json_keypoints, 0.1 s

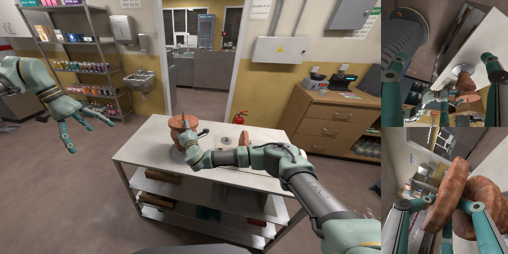R 712 3 231, 98 20 -3, -5 7 -100, 15, tips 0 -25 145, 8 9 141, -1 9 142. L 546 352 332, -1 -38 -93, 76 60 -25, 142, tips 0 82 147, 71 -41 147, -71 -41 147. Base. Camera 117 -2 649, 82 -4 -57, -5 -100 0
{"right": {"points": [595.0, -21.7, 234.8, 713.2, 1.6, 248.2, 711.6, 3.9, 213.7], "thumb": [0.0, -25.0, 145.0], "index": [8.2, 8.8, 141.3], "middle": [-1.1, 8.8, 142.5]}, "left": {"points": [546.6, 396.7, 443.0, 607.5, 399.9, 311.7, 483.6, 303.5, 351.9], "thumb": [0.0, 82.0, 146.6], "index": [71.1, -41.0, 146.5], "middle": [-71.1, -41.0, 146.5]}, "base": [0.0, 0.0, 0.000]}

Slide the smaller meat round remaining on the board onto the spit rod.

{"right": {"points": [595.5, -21.5, 222.5, 714.2, 1.6, 236.3, 711.5, 4.1, 195.7], "thumb": [0.0, 6.5, 127.1], "index": [-17.5, -10.5, 117.8], "middle": [25.0, -13.8, 112.4]}, "left": {"points": [546.0, 396.5, 443.4, 607.0, 399.7, 312.1, 483.1, 303.3, 352.3]}, "base": [0.0, -0.1, 0.000]}
